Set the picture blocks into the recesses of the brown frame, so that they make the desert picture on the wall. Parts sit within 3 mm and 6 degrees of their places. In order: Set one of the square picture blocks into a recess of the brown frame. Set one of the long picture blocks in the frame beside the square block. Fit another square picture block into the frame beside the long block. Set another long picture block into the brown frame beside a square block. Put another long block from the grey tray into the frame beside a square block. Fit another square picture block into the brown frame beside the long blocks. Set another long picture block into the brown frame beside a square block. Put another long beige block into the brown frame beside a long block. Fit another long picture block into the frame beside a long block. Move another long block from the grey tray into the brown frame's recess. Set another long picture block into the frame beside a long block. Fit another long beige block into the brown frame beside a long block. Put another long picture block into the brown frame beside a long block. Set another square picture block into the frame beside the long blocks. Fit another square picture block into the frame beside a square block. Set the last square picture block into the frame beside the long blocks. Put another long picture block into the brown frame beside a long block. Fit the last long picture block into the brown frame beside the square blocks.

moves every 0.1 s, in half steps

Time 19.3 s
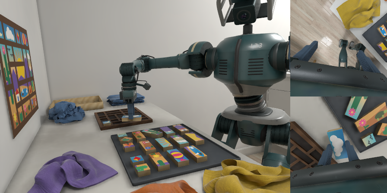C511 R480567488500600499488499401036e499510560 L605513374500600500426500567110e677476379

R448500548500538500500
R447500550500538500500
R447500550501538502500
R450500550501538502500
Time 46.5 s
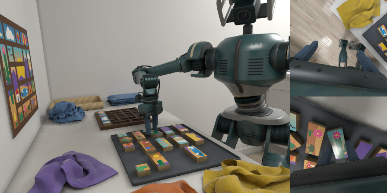C511 R503579466499600499563501577037e494524541 L605513373500600500426500567110e677476379

hold
hold
R499482498500500500495
R498462501500498500500
R495448506500492500500
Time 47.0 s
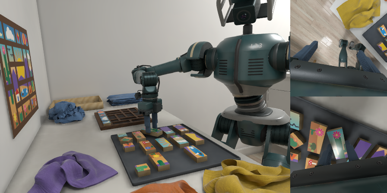C511 R503577466499600499563501578036e494523541 L605513373500600500426500567110e677476379

R490450514500482500500
R477462526500472500500
R466474539500466500500
R456486555500462500500
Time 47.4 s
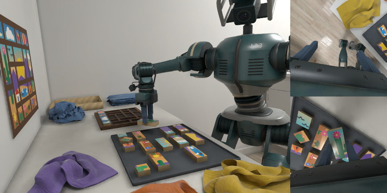C511 R499567471499600499548501588036e495518546 L605513373500600500426500567110e677476379

R448496568500462500500
R437500578500462500500
R430500585500462500500
R428500589500462500500
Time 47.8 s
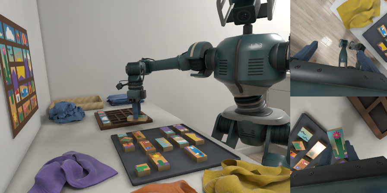C511 R486566487500600499521501598036e500513561 L605513373500600500426500567110e677476379

R429500587501462502500
R434500580501460502500
R440502574500460500500
R452508561500462500500
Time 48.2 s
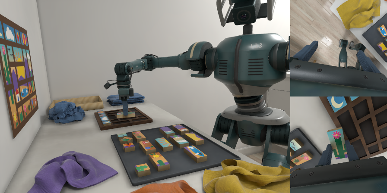C511 R472567505500600499493501600036e507508572 L605513373500600500426500567110e677476379

R463516548501462502500
R474524533501468502500
R484530519500476500500
R493530507500486500500
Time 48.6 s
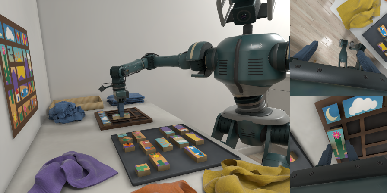C511 R466571512500600499471500596036e509507574 L605513373500600500426500567110e677476379

R497526502
R500514500
hold
hold
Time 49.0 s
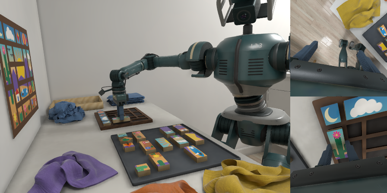C511 R466575513499600500468500595036e508507574 L605513373500600500426500567110e677476379

hold
R500504500
R500506500
R500510500
R500510500
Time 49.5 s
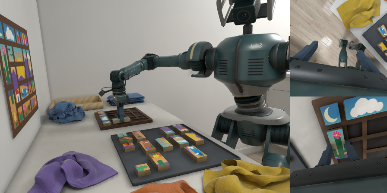C511 R466576513499600499468500595036e508507573 L605513373500600500426500567110e677476379

R500510500
R500508500
R500506500
hold
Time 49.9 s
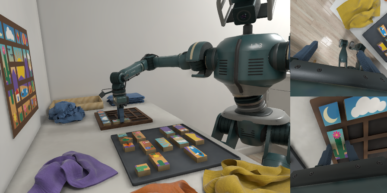C511 R466578513499600500468500595036e508508573 L605513373500600500426500567110e677476379

hold
R500500500500500500510
R500500500500500500503
R500498500
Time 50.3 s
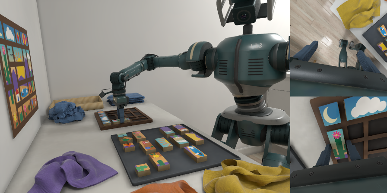C511 R466578513499600499468500595039e508508573 L605513373500600500426500567110e677476379

R500486500
R500470500500498500500
R500462497500492500500
R501464492500484500508
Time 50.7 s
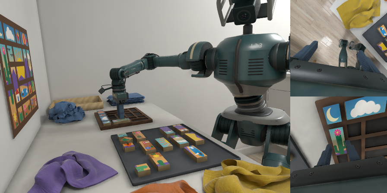C511 R466572512499600499465500594039e509507574 L605513373500600500426500567110e677476379

R503474483500474500500
R503482476500464500500
R503490466500462500500
R505496458500462500500
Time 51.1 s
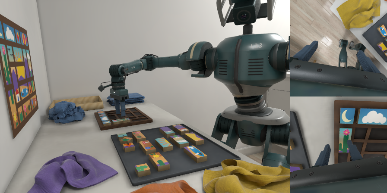C511 R466568508499600499445500584047e507508571 L605513373500600500426500567110e677476379

R506500452500462500500
R508502448500462500500
R507502447500464500500e475514461
R507500447500464500500e477510460
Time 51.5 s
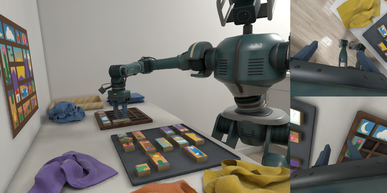C511 R468568495500600500422500563047e502512564 L605513373500600500426500567110e677476379

R507498447500462500500
R508500448500462500500
R507502447500462500500
R505500445500462500500
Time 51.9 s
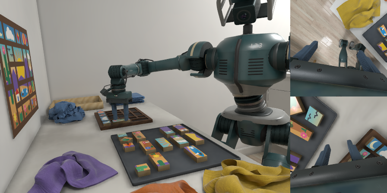C511 R469568484500600500408500539047e498515555 L605513373500600500426500567110e677476379

R507500447500462500500
R507500447500464500500
R508500445500464500500
R508502448498462501500
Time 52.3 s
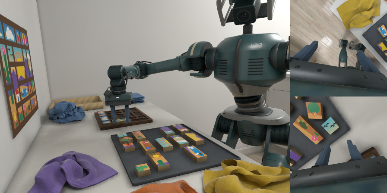C511 R470568474500600500401500516047e494518545 L605513373500600500426500567110e677476379

R507506451498462501500
R505512455500462500500
R504518463500462500500
R504522471500464500500
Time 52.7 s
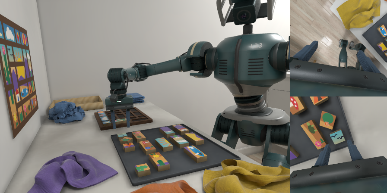C511 R472571464500600500401500484047e493520537 L605513373500600500426500567110e677476379

R503522480500470500500
R502520489500478500500
R501512494498488501500
hold
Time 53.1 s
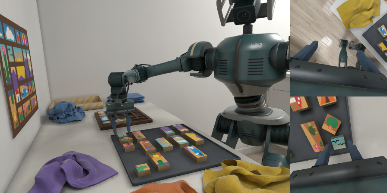C511 R472575461499600499404499470047e493522534 L605513373500600500426500567110e677476379

hold
R501508502
R500518500
R498522501
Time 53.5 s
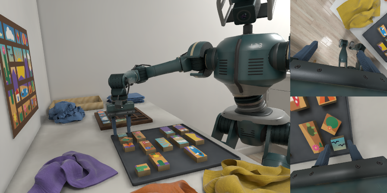C511 R472577461499600499404499471047e493522534 L605513373500600500426500567110e677476379

R500520500500500500485
R500514500
R500506500
R500502500
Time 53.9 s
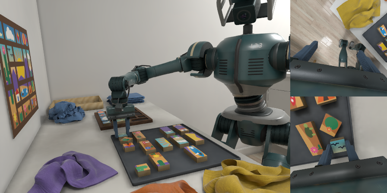C511 R472579462499600499404499471036e493523534 L605513373500600500426500567110e677476379

hold
R500502500500500500495
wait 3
R500482500
R498460501500502500500
R498448504500508500500e496476505
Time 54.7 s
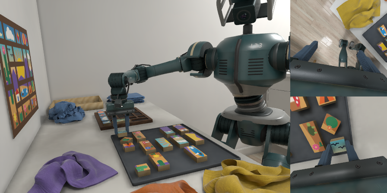C511 R472574462499600499404499472036e493522534 L605513373500600500426500567110e677476379

R499452508500516500500
R495462518500528500500
R491474529500536500500
R489488540500538500500
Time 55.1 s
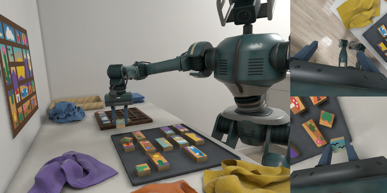C511 R471567465499600499401499490036e493518538 L605513373500600500426500567110e677476379

R487496548502536499500
R484500558502536499500
R483502563500538500500
R484500565500538500500
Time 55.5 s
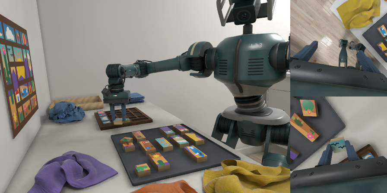C511 R467567479499600500402499521036e495516547 L605513373500600500426500567110e677476379

R483500563500538500500
R483500563500538500500
R482500564500538500500
R483500563500536500500
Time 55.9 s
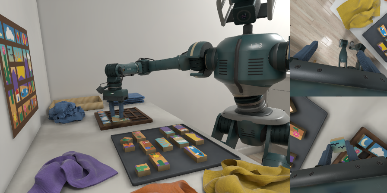C511 R464567492499600500412499547036e499514558 L605513373500600500426500567110e677476379

R483500563500538500500
R483500563500538500500
R482500564500536500500
R482500564500536500500
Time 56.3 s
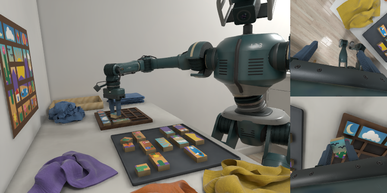C511 R460567506499600500428500569036e503511566 L605513373500600500426500567110e677476379

R483500563500538500500
R485500559500538500500
R486502554500538500500
R487508544500538500500
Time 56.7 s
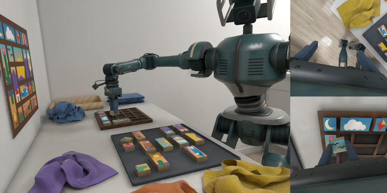C511 R457567517499600499447500585036e508507573 L605513373500600500426500567110e677476379

R490516534502536499500
R494524523503530500500
R498530514501522502500
R499530506498512501500
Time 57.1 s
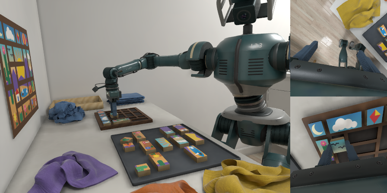C511 R456571522499600500467499594036e509506574 L605513373500600500426500567110e677476379

R500526503
R500514500
hold
hold
R500504500
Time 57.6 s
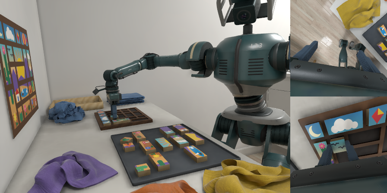C511 R456575523499600500469500595036e509507574 L605513373500600500426500567110e677476379

R500508500
R500510500
R500510500
R500510500
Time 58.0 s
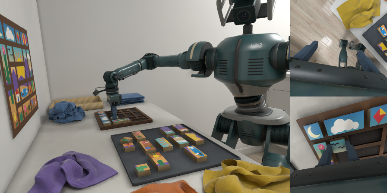C511 R456577523499600500469500595036e509507574 L605513373500600500426500567110e677476379

R500510500
hold
hold
R500502500500500500510
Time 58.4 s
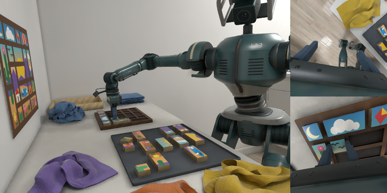C511 R456578523499600500469500595036e509507574 L605513373500600500426500567110e677476379

R500502500500500500503
R500498500
R500484497
R500468497
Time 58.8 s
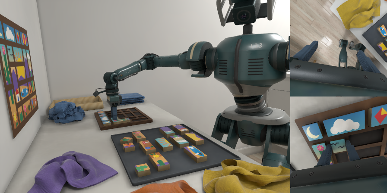C511 R456577523499600500469500595039e509507574 L605513373500600500426500567110e677476379

R506462491500492500500
R513464484502482499508
R524472464500472500500
R535482446500466500500
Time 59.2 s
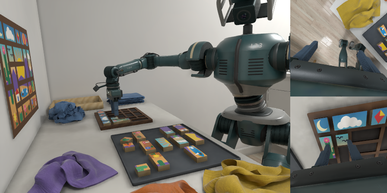C511 R457570520499600500461499592047e509507574 L605513373500600500426500567110e677476379

R545492432500462500500
R549498424500462500500
R553500419499462498500
R555500418499462498500
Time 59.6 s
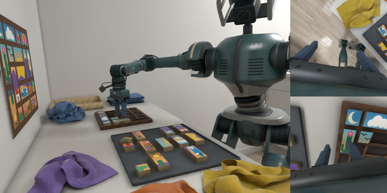C511 R467569505499600500437499578047e505510569 L605513373500600500426500567110e677476379

R555500418500462500500
R555500418500462500500e470514450
R553500419500462500500e471514445
R554498420500464500500
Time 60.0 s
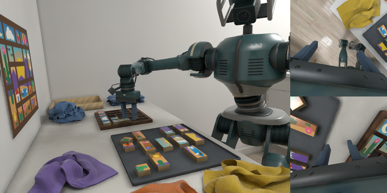C511 R479568487499600499418499557047e499514558 L605513373500600500426500567110e677476379

R556502419502464499500
R553500419500462500500
R553500419499462498500
R554500420499464498500
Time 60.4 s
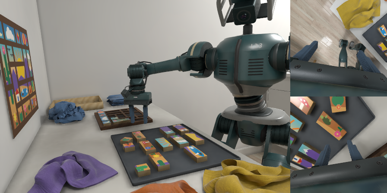C511 R490568470499600500405499532047e494519543 L605513373500600500426500567110e677476379

R554500420500464500500
R553502419500462500500
R553506419500462500500
R553512422500462500500
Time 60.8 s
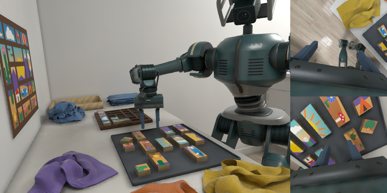C511 R502569453500600500400500505047e492522524 L605513373500600500426500567110e677476379

R550518428498462501500
R541522440497464500500
R528522456499470498500
R518520473500478500500
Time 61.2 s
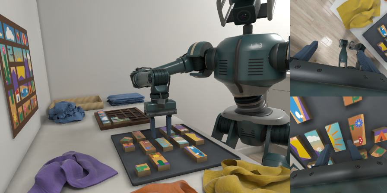C511 R512573438500600500403500476047e494525510 L605513373500600500426500567110e677476379

R508512487500488500500
hold
hold
hold
R500508500
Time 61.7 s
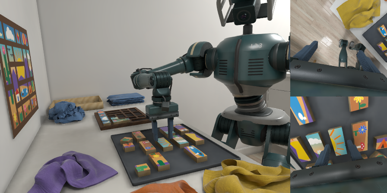C511 R513575436500600500404500471047e494526509 L605513373500600500426500567110e677476379

R500516500
R500522500
R500520500498500501485
R500514500
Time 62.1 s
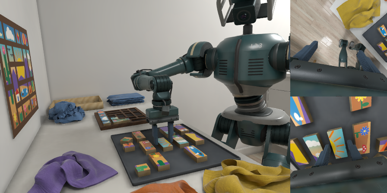C511 R513579436499600499404499471044e495528509 L605513373500600500426500567110e677476379

R500506500
hold
hold
R500502500500500500495
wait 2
R500482500
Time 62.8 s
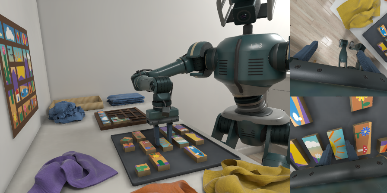C511 R513579436499600499404499471036e495528509 L605513373500600500426500567110e677476379

R500462503
R492448510
R486450522
R474462543
